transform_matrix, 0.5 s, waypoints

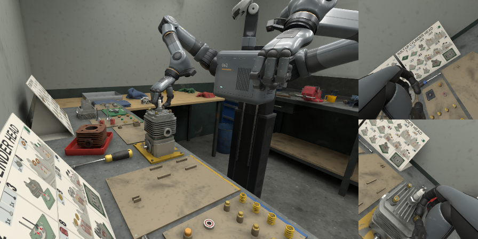R 512 -77 177, 0 0 -100, 100 -1 0, 0, tips 17 35 107, 25 56 109, 6 44 72, -13 40 64. L 540 374 318, 0 0 -100, -100 0 0, 6, tips 17 -30 108, 25 -62 109, 6 -44 75, -13 -40 66. Base. Camera 977 583 379, -62 -73 -29, -77 64 4
right matrix: 0.010 1.000 -0.001 0.512 1.000 -0.010 -0.003 -0.077 -0.003 -0.001 -1.000 0.177; gripper: 0.000; thumb: 0.017 0.035 0.107; index: 0.025 0.056 0.109; middle: 0.006 0.044 0.072; ring: -0.013 0.040 0.064
left matrix: 0.005 -1.000 0.001 0.540 -1.000 -0.005 0.003 0.374 -0.003 -0.001 -1.000 0.318; gripper: 0.006; thumb: 0.017 -0.030 0.108; index: 0.025 -0.062 0.109; middle: 0.006 -0.044 0.075; ring: -0.013 -0.040 0.066
base: 0.000 0.000 0.000

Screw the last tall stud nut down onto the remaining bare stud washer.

right matrix: 0.780 0.626 0.003 0.509 0.626 -0.780 -0.003 -0.077 0.001 0.004 -1.000 0.175; thumb: 0.018 0.044 0.104; index: 0.024 0.046 0.104; middle: 0.006 0.044 0.067; ring: -0.013 0.040 0.058
left matrix: 0.005 -1.000 0.002 0.539 -1.000 -0.005 0.003 0.375 -0.003 -0.002 -1.000 0.318; thumb: 0.017 -0.031 0.108; middle: 0.006 -0.043 0.074
